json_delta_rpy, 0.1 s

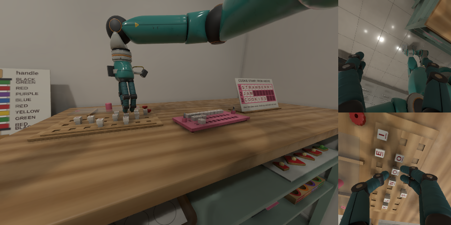R 544 -243 57, 1 0 -100, -99 17 -1, 24, tips 0 -21 146, 12 20 147, -12 20 147. L 289 332 258, 0 0 -100, 0 -100 0, 126, tips 0 75 145, 12 -74 147, -12 -74 147. Base. Head -46 14. Camera 163 -67 135, 68 -70 -24, -72 -70 0

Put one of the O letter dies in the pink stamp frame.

{"right": {"position": {"x": -0.3, "y": 0.4, "z": -2.1}}}
